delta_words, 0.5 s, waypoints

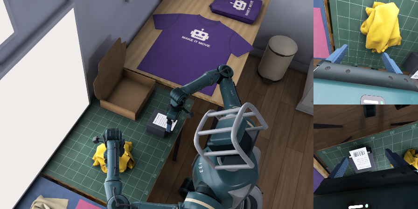R 171 1412 979, 0 100 0, -45 0 -89, 110. L -112 1430 767, 0 100 2, 46 -2 89, 102. Base. Camera 1579, 5 79 61, 100 -6 0

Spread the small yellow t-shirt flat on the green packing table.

R right 0 L right 26 down 29 away 26 tipaway 14 cw 10 tipleft 2 close 45 B500500500
